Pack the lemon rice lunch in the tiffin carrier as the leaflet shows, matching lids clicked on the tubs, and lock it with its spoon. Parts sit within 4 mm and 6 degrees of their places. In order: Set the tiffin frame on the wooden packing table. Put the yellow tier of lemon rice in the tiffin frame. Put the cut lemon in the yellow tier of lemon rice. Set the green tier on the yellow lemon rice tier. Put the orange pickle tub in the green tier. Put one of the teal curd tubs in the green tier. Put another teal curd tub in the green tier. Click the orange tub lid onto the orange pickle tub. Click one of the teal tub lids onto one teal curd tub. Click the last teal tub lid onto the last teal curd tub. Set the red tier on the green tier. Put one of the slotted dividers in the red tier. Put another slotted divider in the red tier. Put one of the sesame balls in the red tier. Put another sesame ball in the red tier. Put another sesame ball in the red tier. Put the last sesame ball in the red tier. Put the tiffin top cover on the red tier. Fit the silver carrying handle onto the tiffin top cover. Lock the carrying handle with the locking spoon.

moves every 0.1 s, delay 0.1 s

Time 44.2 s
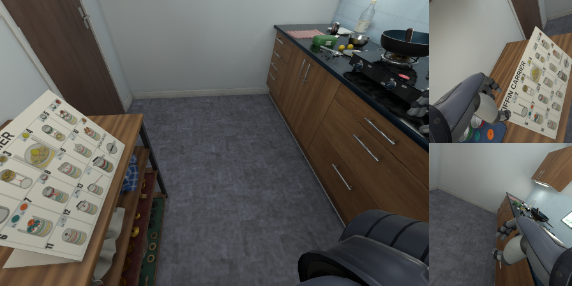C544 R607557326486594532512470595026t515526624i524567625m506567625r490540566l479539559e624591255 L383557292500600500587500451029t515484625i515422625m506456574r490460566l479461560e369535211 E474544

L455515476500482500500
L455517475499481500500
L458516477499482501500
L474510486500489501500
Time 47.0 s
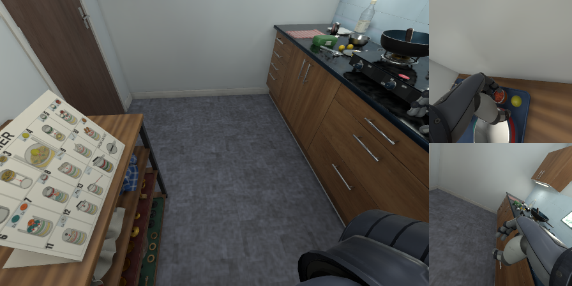C544 R607557326486594532512470595026t515526624i524567625m506567625r490540566l479539559e624591255 L288615239500600500566500575029t515484625i515422625m506456574r490460566l479461560e366554205 E474544

L495522498
L498511500
hold
hold
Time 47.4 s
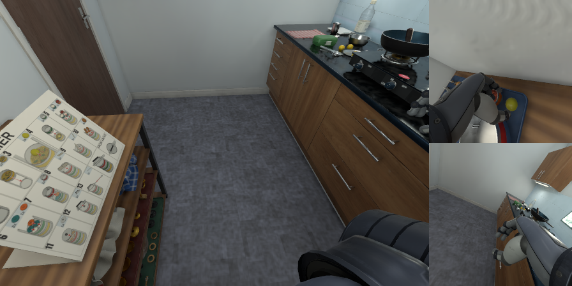C544 R607557326486594532512470595026t515526624i524567625m506567625r490540566l479539559e624591255 L285623238500600500564500577029t515484625i515422625m506456574r490460566l479461560e366558211 E474544

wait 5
L501500501
hold
hold
hold
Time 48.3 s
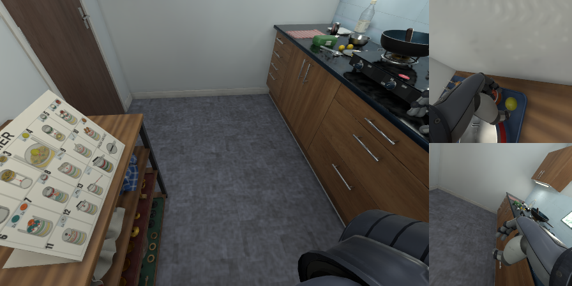C544 R607557326486594532512470595026t515526624i524567625m506567625r490540566l479539559e624591255 L286623239500600500564500577029t515484625i515422625m506456574r490460566l479461560e366558211 E474544

L500507500
L500514500
L500518500
L500518500
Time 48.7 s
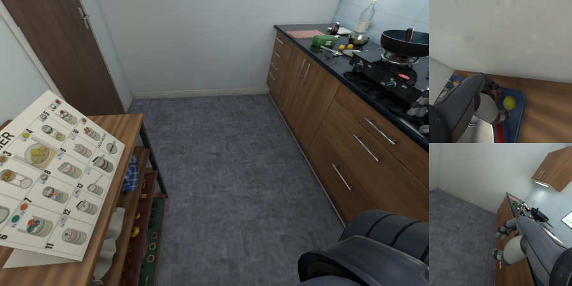C544 R607557326486594532512470595026t515526624i524567625m506567625r490540566l479539559e624591255 L286626239500600500564500577029t515484625i515422625m506456574r490460566l479461560e366559212 E474544

L500515500
L500511500
L500506500
L500502500
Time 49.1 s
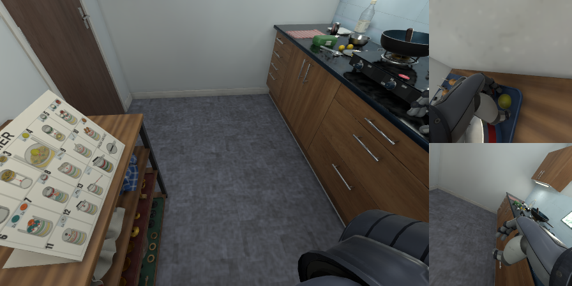C544 R607557326486594532512470595026t515526624i524567625m506567625r490540566l479539559e624591255 L286632239500600500564500577029t515484625i515422625m506456574r490460566l479461560e367563214 E474544

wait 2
Lt500493500i500505500
hold
Li500505500
Lt500494500i500505500
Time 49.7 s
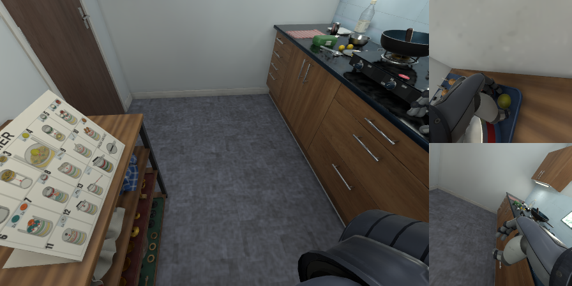C544 R607557326486594532512470595026t515526624i524567625m506567625r490540566l479539559e624591255 L286633239500600500564500577023t515479625i515426625m506456574r490460566l479461560e367563214 E474544

Lt500495500i500505500
Lt500494500i500505500
Lt500494500i500505500
Lt500494500i500505500
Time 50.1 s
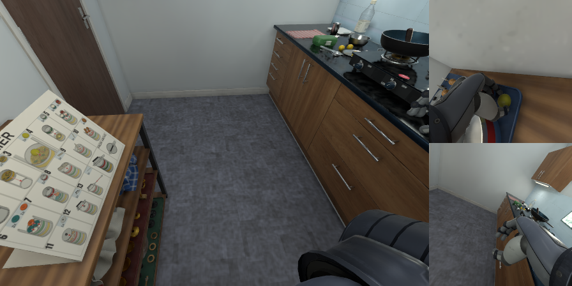C544 R607557326486594532512470595026t515526624i524567625m506567625r490540566l479539559e624591255 L286633239500600500564500577014t516473625i515431626m506456574r490460566l479461560e367563214 E474544

Lt500496499i500504499r500500499
Lt500494498i500506498m500500497r500500497l500500498
hold
Lt500491498i501509499m500500497r500500497l501500497
Li501508499m500500497r500500497
Lm500500497r500500497l501499498
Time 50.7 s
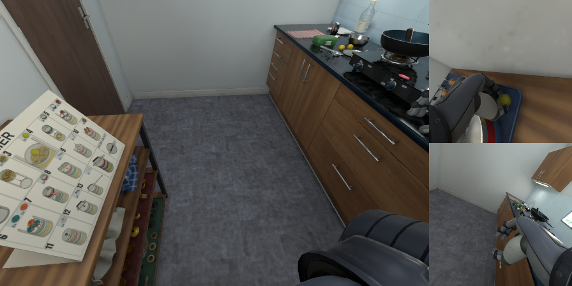C544 R607557326486594532512470595026t515526624i524567625m506567625r490540566l479539559e624591255 L286633239500600500564500577012t515471625i515433625m506456571r490460563l479461558e367563214 E474544

L500497500m500500497l500500498
L500491500e499493498
L500481500m500500498r500499498l500499498e499488495
L501470500
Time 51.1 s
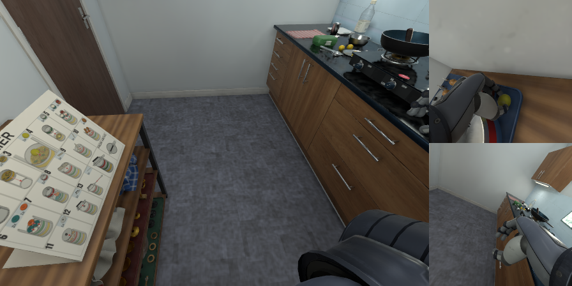C544 R607557326486594532512470595026t515526624i524567625m506567625r490540566l479539559e624591255 L286630239500600500564500577011t515471625i515433626m506456568r490460561l479461555e367560212 E474544

L505462500500501500500
L510456500500503500500
L519457501500507500500
L531464501500511499500
